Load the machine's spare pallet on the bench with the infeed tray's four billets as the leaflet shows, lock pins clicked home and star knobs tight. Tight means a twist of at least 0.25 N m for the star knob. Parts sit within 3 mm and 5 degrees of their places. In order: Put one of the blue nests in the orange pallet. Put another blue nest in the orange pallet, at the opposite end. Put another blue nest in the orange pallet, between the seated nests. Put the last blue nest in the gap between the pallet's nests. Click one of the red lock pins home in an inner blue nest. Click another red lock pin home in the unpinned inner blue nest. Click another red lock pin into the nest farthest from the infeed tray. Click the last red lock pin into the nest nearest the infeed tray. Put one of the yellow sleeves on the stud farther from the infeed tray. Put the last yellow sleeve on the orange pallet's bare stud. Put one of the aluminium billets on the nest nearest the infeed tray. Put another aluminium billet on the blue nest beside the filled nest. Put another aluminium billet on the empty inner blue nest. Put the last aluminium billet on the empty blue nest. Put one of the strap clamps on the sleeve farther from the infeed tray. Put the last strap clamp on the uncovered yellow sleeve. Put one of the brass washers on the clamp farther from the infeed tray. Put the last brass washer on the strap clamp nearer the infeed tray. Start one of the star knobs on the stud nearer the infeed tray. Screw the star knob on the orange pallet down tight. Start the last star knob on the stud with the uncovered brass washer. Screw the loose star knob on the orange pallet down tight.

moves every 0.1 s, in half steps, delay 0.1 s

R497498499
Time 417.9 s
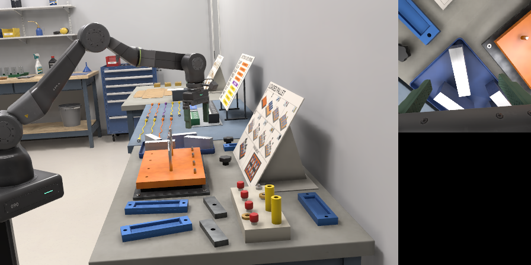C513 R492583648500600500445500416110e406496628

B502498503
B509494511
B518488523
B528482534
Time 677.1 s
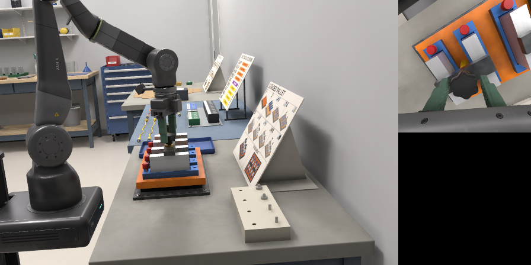C513 R472575561500600500529500596051e401459545

hold
R499500498500500500479
hold
hold
hold
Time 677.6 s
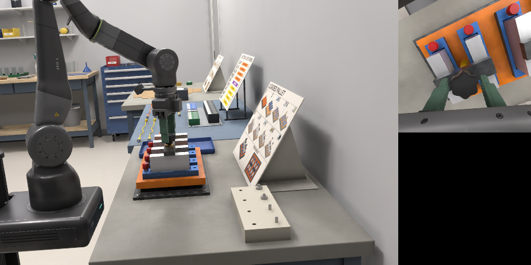C513 R472575561500600500527500596043e401459545

hold
hold
R500500500500508500500
R500500500500546500500
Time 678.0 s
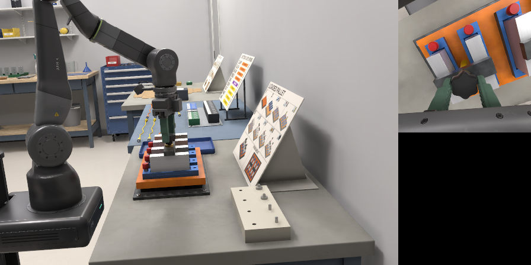C513 R472575561500600500529500596041e401459545

R500500500500586500500
R500500500500604500500
R500500500500608500500
R500500500500608500500
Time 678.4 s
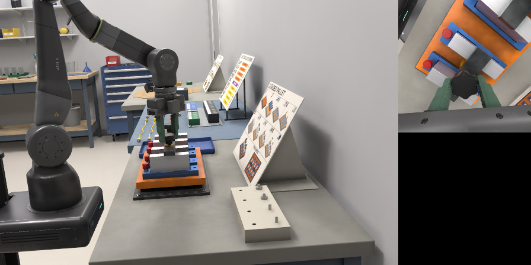C513 R472575561500600500584500555041e401459545

R500498500500608500500
R500498500499610498500
R500498500499610498500
R500498500501608497500
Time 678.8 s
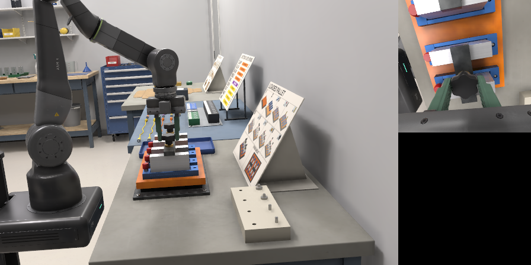C513 R472575561500600500597500477041e401459545

R500498500501608497500
R500498500499610498500
R500498500499610498500
R500498500499608498500
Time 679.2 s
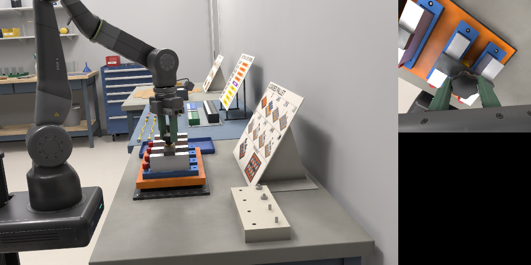C513 R472575561500600500551500414041e401459545

R500498500499608498500
R500498500499610498500
R500498500499610498500
R500498500499608498500
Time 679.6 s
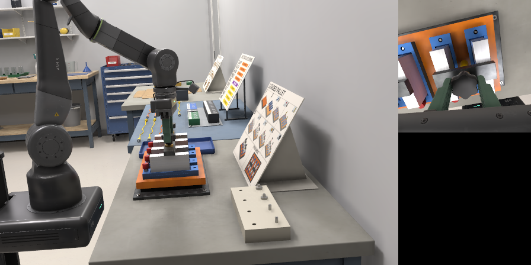C513 R472575561500600500473500404041e401459545

R500498500500608500500
R500498500500608500500
R500498500500610500500
R500498500500610500500
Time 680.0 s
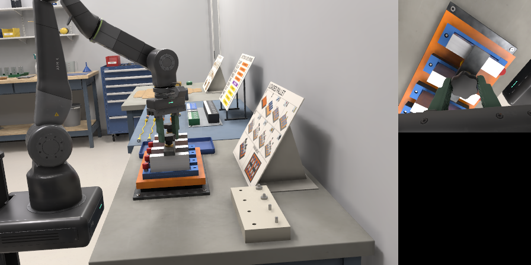C513 R472575561500600500412500452041e401459545

R500498500500608500500
R500498500500608500500
R500498500500610500500
R500498500500610500500
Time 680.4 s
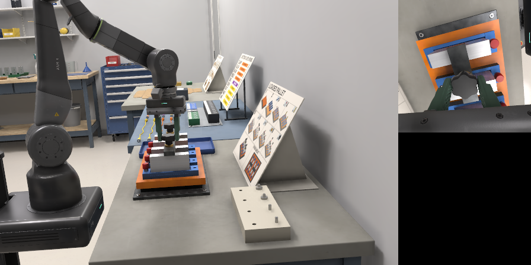C513 R472575561500600500405500530041e401459545

R500498500500602500500
R500498500500564500500
R500496500500524500500
hold
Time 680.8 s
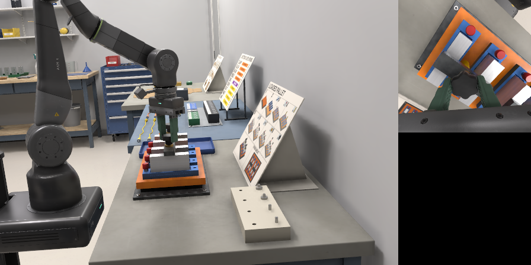C513 R472575561500600500430500572041e401459545

hold
R500496500500500500514
R500496500500500500510
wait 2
R497500499500496500500
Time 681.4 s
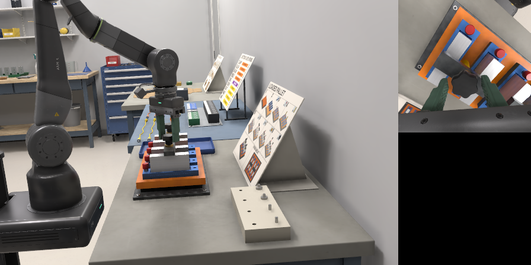C513 R472574561500600500430500572052e401459545

R497502499500484500500
R499502498500466500500
R499502498500434500500
R499500498500406500500
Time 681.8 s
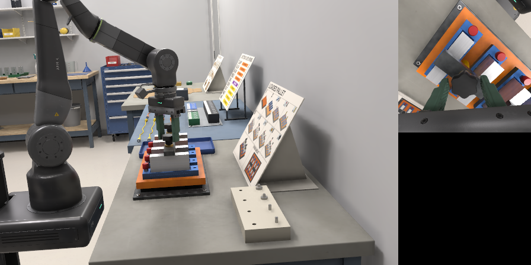C513 R472575561500600500418500557051e401459545

R500500500500394500500
R500500500500390500500
R500500500500390500500
R497500499500390500500
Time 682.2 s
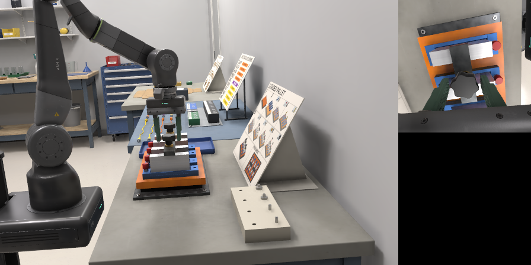C513 R472575561500600500402500483051e401459545

R497500499500390500500
R500498500500390500500
R500498500500390500500
R499500498500390500500
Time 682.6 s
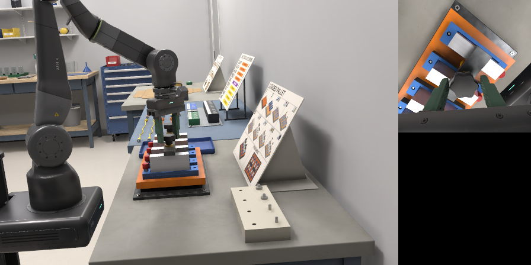C513 R472575561500600500445500416051e401459545

R499500498500390500500
R500500500498390501500
R500500500498390501500
R500500500500390500500
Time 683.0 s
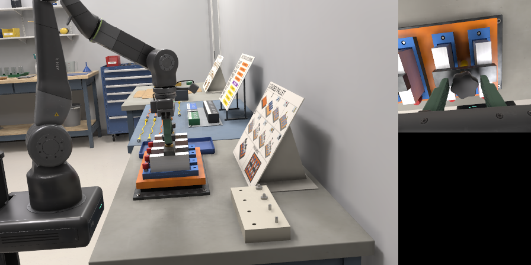C513 R472575561500600500523500403051e401459545

R499498498500390500500
R499498498500390500500
R500500500500390500500
R500500500500390500500
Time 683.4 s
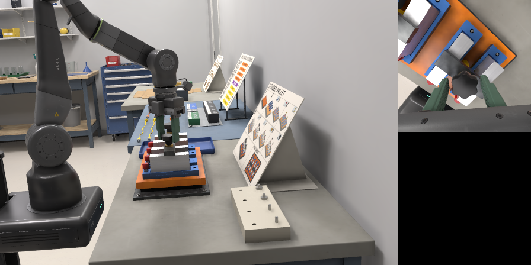C513 R472575561500600500587500450051e401459545

R499500498500390500500
R499498498500390500500
R500498500500390500500
R498500501500390500500
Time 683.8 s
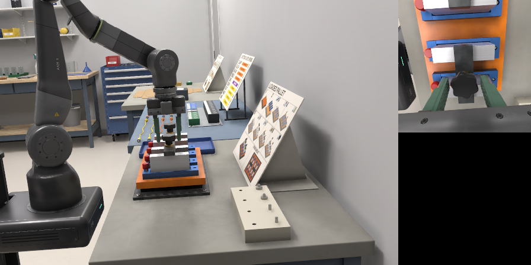C513 R472575561500600500596500529051e401459545

R497500499500390500500
R499500498500394500500
R500500500500412500500
R500500500500436500500
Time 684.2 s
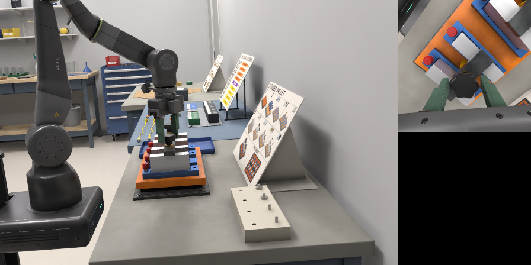C513 R472575561500600500547500588051e401459545

R500498500500466500500
hold
hold
R499500498500500500479
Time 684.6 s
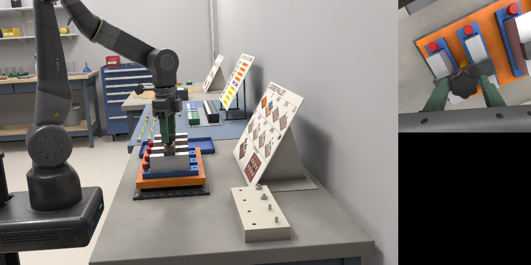C513 R472575561500600500527500596051e401459545

hold
hold
hold
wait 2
R500500500500508500500
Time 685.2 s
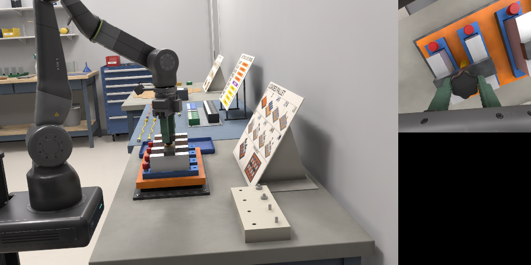C513 R472575561500600500527500596041e401459545

R500500500502544499500
R500500500501584497500
R500500500501602497500
R500500500502606499500
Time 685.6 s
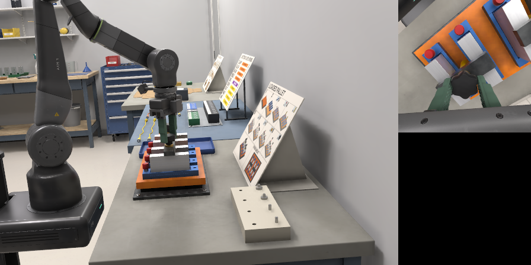C513 R472575561500600499563500577041e401459545

R500500500502608499500
R500500500502608499500
R500500500502606499500
R500500500502606499500
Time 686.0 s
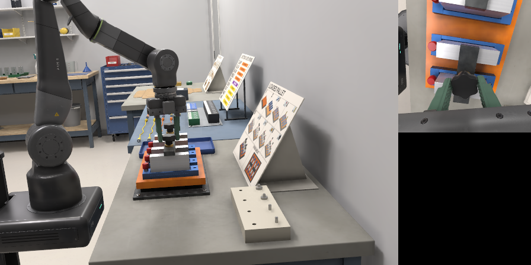C513 R472575561500600500600500509041e401459545

R500498500501608497500
R500498500499608498500
R500498500499606498500
R500498500499606498500
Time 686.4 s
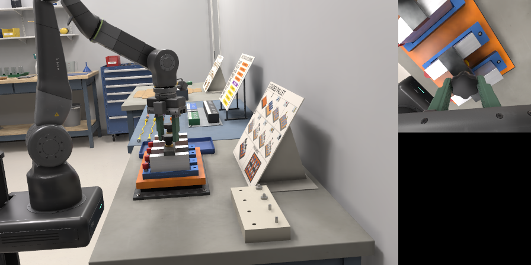C513 R472575561500600500577500436041e401459545

R500498500499608498500
R500498500499608498500
R500498500499606498500
R500498500499606498500
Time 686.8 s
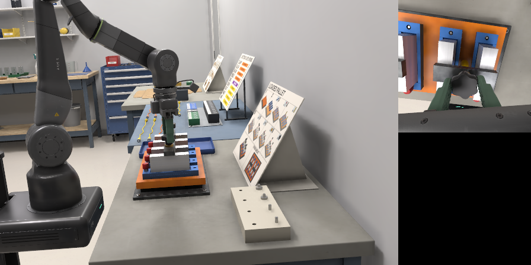C513 R472575561500600500508500400041e401459545

R500498500499608498500
R500498500499608498500
R500498500500606500500
R500498500500606500500
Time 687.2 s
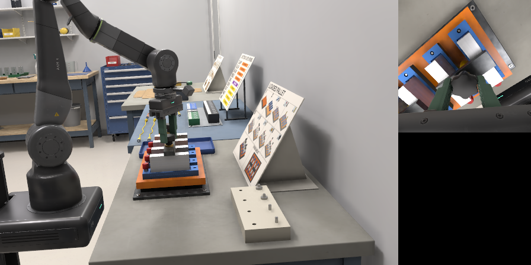C513 R472575561500600500435500424041e401459545

R500498500500608500500
R500498500500606500500
R500498500500598500500
R500498500500588500500
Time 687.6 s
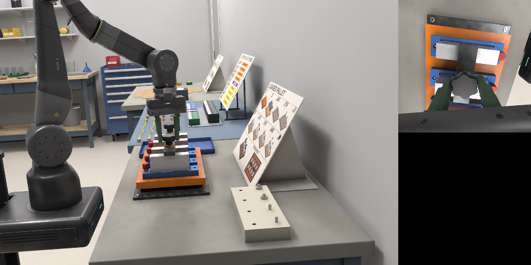C513 R472575561500600500400500491041e401459545

R500498500500578500500
R500498500500568500500
R500498500500556500500
R499498498500548500500
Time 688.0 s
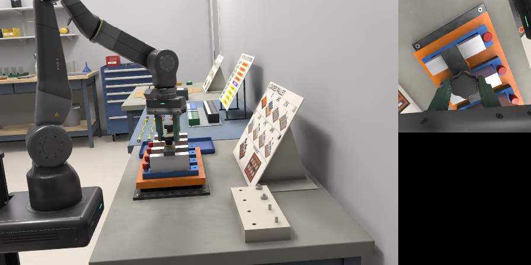C513 R472575561500600500410500543042e401459545

R499498498499538498500
R499498498499528498500
R500498500500516500500
hold
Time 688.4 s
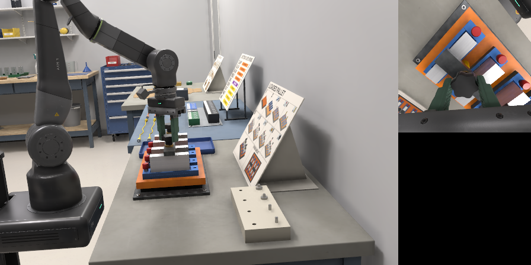C513 R472575561500600500422500563040e401459545

hold
R500498500500504500514
hold
hold
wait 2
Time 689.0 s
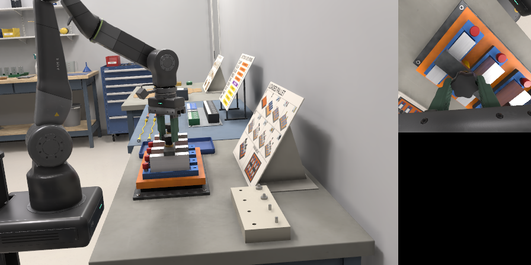C513 R472575561500600499423500563047e401459545

hold
R497490499
R497472499
R497446499
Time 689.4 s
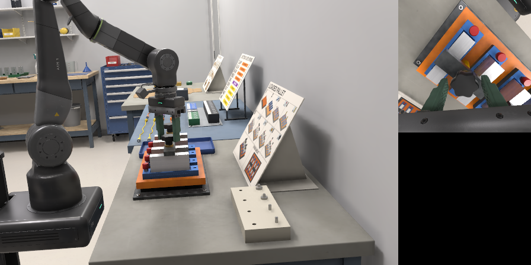C513 R472573561500600499423500564054e399459544

R496424498
R494408497
R488400495
R478410494
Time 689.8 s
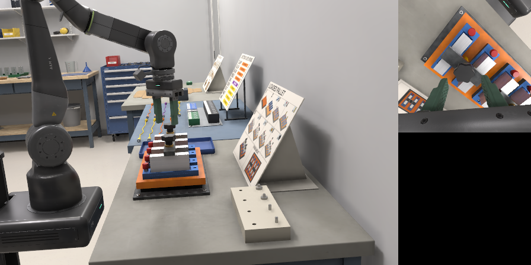C513 R471556560500600500423500564054e388458539

R468430493
R460460491
R452488489
R455508489
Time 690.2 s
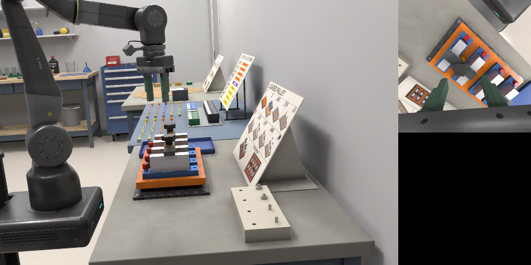C513 R464544559500600500423501564054e377459534

R465520492
R479520496
hold
hold
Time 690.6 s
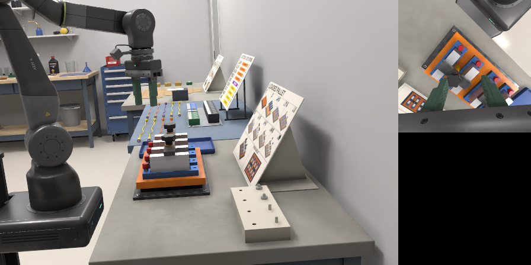C513 R457547557500600499423500564054e373460531

hold
R500502500
hold
R500500500
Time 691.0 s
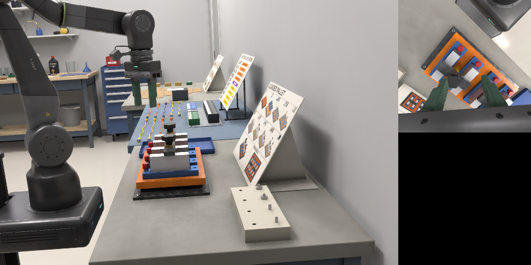C513 R457547557500600499423500564054e374460531

hold
hold
hold
hold
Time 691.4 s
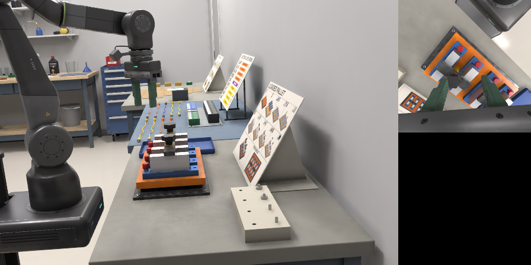C513 R457547557500600499423500564054e374460531

hold
hold
hold
hold
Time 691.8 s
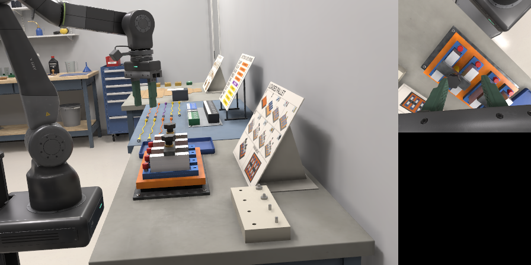C513 R457547557500600499423500564054e374460531

done
